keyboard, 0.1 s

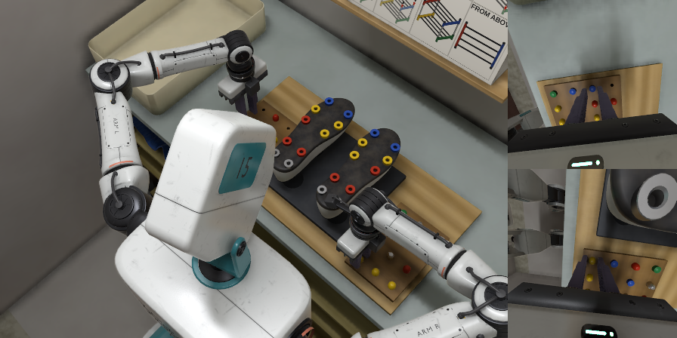R 141 1306 533, 0 100 0, 71 0 70, 25. L -122 1280 949, 0 100 0, 71 0 71, 25. Base. Camera 1344, -7 85 52, 100 8 0

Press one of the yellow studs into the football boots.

R> x25
